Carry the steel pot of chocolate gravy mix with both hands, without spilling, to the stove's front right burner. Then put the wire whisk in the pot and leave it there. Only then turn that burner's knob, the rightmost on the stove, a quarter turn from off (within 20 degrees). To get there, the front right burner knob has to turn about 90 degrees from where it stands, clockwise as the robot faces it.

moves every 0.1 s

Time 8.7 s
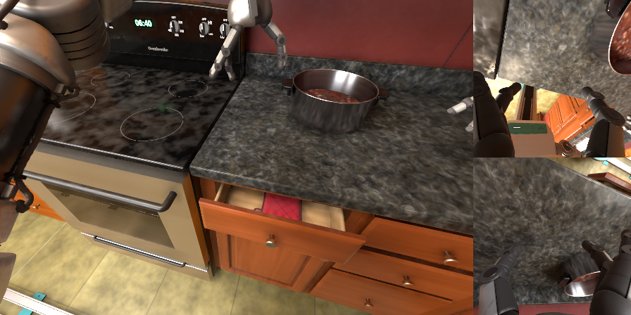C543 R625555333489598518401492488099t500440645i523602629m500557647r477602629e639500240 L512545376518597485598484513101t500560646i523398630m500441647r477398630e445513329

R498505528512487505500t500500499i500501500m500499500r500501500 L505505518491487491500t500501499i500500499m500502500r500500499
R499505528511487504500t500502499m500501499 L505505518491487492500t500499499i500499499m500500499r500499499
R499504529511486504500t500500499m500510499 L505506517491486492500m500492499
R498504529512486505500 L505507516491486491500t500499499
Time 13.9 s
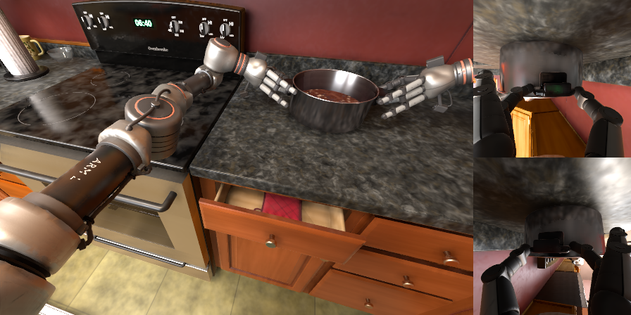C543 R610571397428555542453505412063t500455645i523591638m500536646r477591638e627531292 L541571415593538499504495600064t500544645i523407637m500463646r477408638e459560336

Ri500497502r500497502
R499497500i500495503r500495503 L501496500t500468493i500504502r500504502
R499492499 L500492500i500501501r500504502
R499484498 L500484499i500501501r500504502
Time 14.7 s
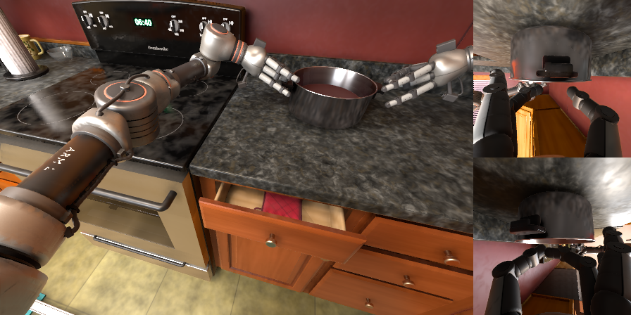C543 R607560393427554542453505412001t500482640i523587641m500500635r477587641e629522286 L538561411593538498504496600015t500525642i523417644m500492638r477420644e446552339

R482495480t500486505 L480493480501500500500t500507503i500479484m500477508r500481488e443496501
R490500489 L489500489i500480485m500466514
Rt500497501 Li500482486r500482488
Rt500499500 Li500491492m500487503r500491493
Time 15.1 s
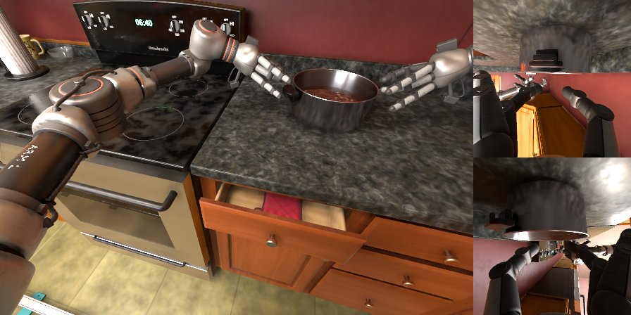C543 R602559388427554542453506412044t500468645i523603629m500530646r477603629e632517280 L533559406593538499504495600036t500527643i523401632m500473646r477402633e432551339

Lt500504501i500496496r500495496
Rt500499500 Li500499499
hold
Lt500501500
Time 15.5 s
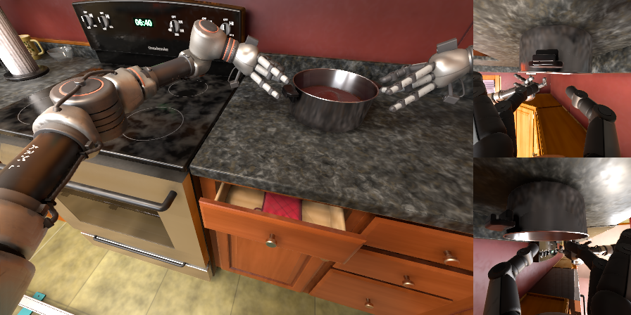C543 R602559388427554542453505412045t500468645i523603629m500530646r477603629e632517280 L533559406593538498504495600045t500532645i523397629m500469646r477397629e432551339

hold
hold
hold
hold
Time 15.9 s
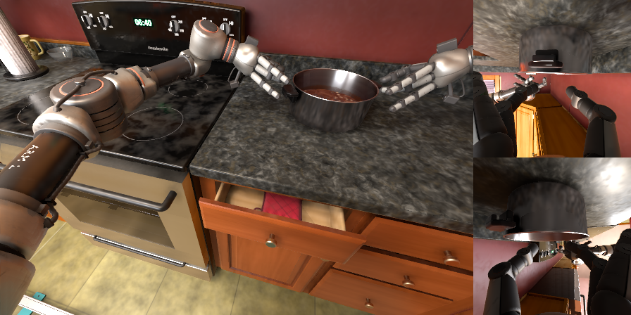C543 R602559388427554542453505412045t500467645i523603629m500530646r477603629e631517280 L533559406593538498504495600045t500533645i523397629m500469646r477397629e432551339

hold
hold
hold
hold
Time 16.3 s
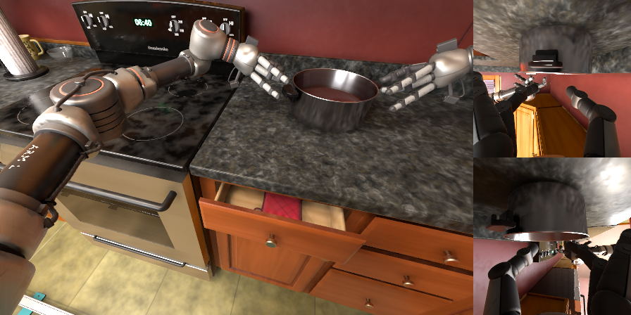C543 R602559388427554542453505412045t500467645i523603629m500530646r477603629e631517280 L533559406593538498504495600045t500533645i523397629m500469646r477397629e431551339

hold
hold
hold
hold
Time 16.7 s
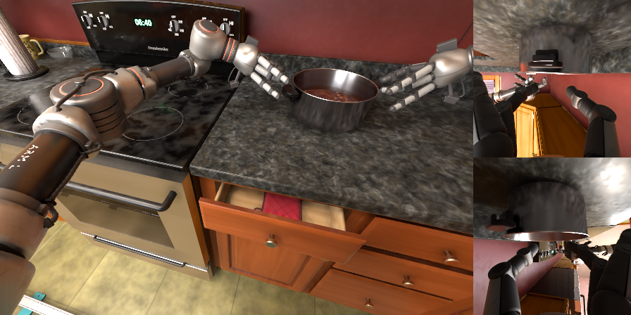C543 R602559388427554542453505412045t500467645i523603629m500530646r477603629e631517280 L533559406593538498504495600045t500533645i523397629m500469646r477397629e431551339

hold
hold
hold
hold
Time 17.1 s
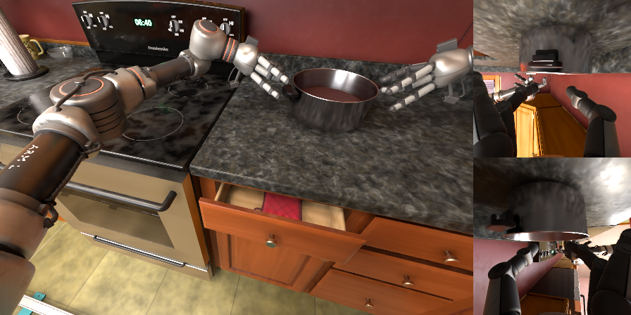C543 R602559388427554542453505412045t500467645i523603629m500530646r477603629e631517280 L533559406593538498504495600045t500533645i523397629m500469646r477397629e432551339

hold
hold
hold
hold
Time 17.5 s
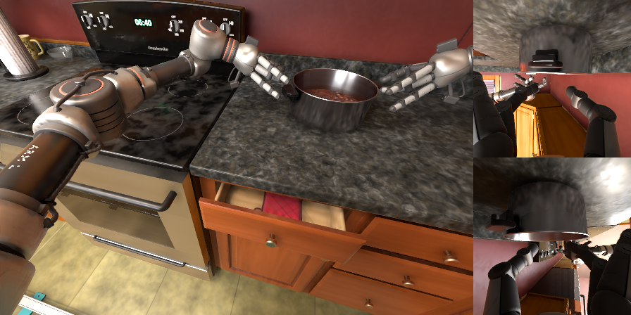C543 R602559388427554542453505412045t500467645i523603629m500530646r477603629e631517280 L533559406593538498504495600045t500533645i523397629m500469646r477397629e432551339

hold
hold
hold
hold
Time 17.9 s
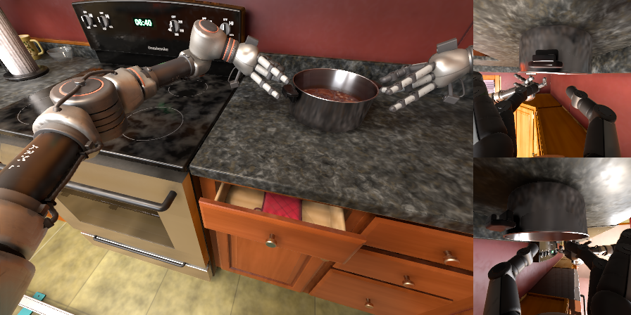C543 R602559388427554542453505412045t500467645i523603629m500530646r477603629e631517280 L533559406593538498504495600045t500533645i523397629m500469646r477397629e432551339

R506500497499499497500t500498500m500503501 L505499497t500502500m500497500
R512499493497499493500t500492500m500508501 L511499492t500508500m500492500
R519498489496498488500t500487500m500513500 L521497485500501500500t500513500m500487500
R525497486495497484500t500483500m500517500e494489499 L529495480499501500500t500517500m500483500
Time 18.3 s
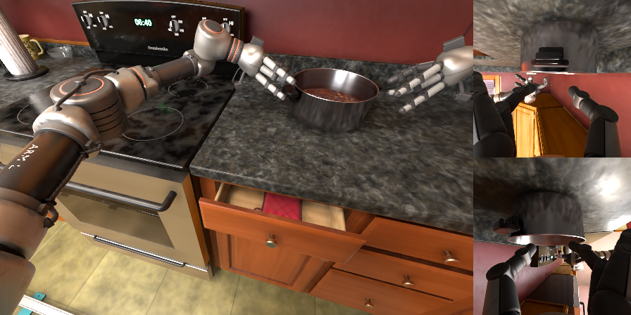C543 R607559385432563539455507411057t500462645i523603629m500537647r477603629e630515279 L538559402593538498504495600058t500538645i523397629m500463646r477397629e432551339

R528497485494497482500t500481500m500518500e495491500 L533495478499502500500t500519500m500482500
R529498485493497482500m500514500e495494501 L532496479t500515500m500486500
R528499485493497482500e495495502 L524497484m500492500
R527498486493496482500e495496502 L514498490
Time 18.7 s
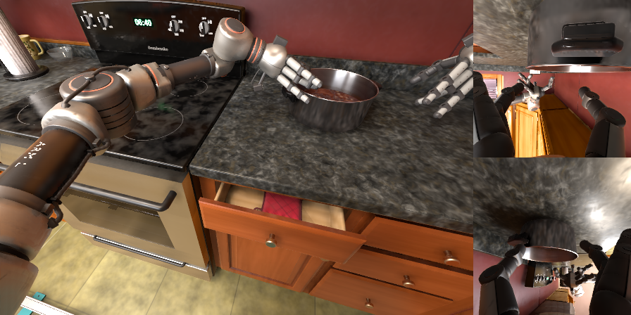C543 R620558378450581530461510408092t500445645i523603629m500555647r477603629e628511279 L551557394592538496506496600093t500556645i523397629m500445647r477397629e437549339

R527497485493496482500e495495503 L506499495
R526499486494497483500e496495502
R521499489495498486500e497498501
R515499492496498490500
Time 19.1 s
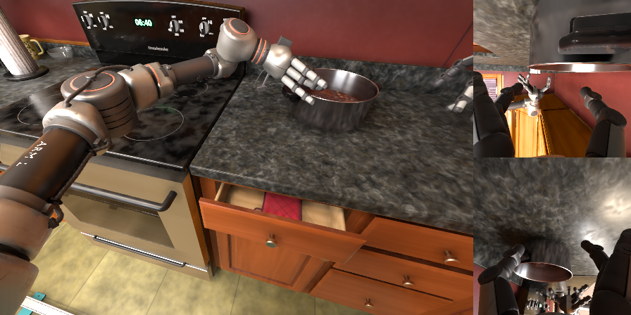C543 R632558372470593520468510406095t500443645i523603629m500556647r477603629e627510279 L553556393593538496506496600095t500557645i523397629m500444647r477397629e438549339

R508500496
R502500499499500498500
hold
hold
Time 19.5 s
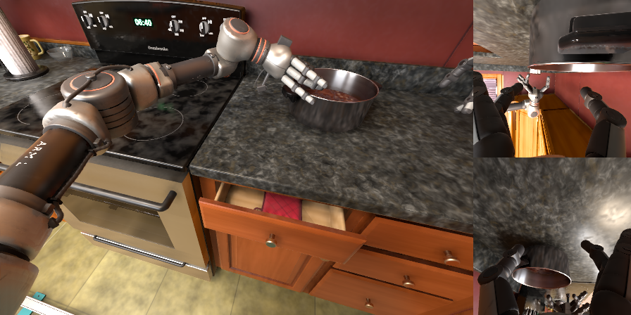C543 R634558371474595518469510405095t500443645i523603629m500556647r477603629e627509279 L553556393593538496506496600095t500558645i523397629m500444647r477397629e438549339

B500500501
B500502510
B501504526
B501507543
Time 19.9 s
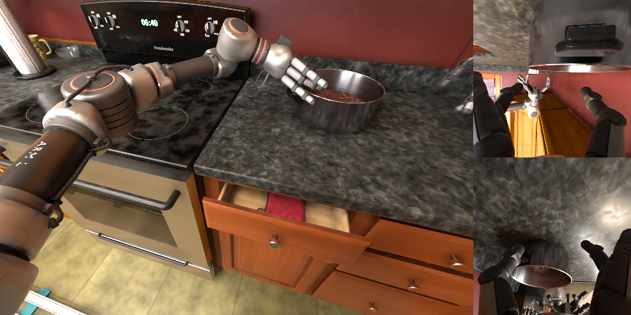C542 R634558371474595518469510405095t500443645i523603629m500556647r477603629e626510280 L552556393592538496506496600095t500558645i523397629m500444647r477397629e437549340

B501510556
B502511563
B502511563
B503509557
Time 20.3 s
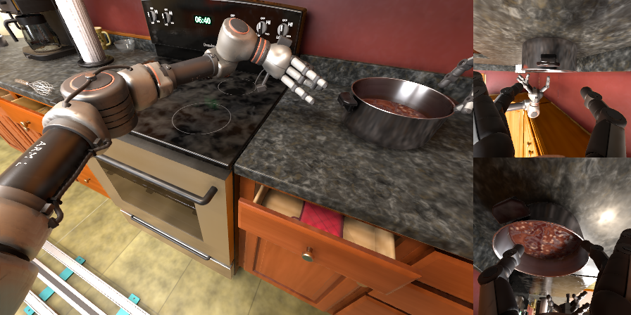C543 R634558371474595518469509405095t500443645i523603629m500556647r477603629e627509279 L553556393593538496506496600095t500558645i523397629m500444647r477397629e438549339

B503507545
B501505529
hold
hold
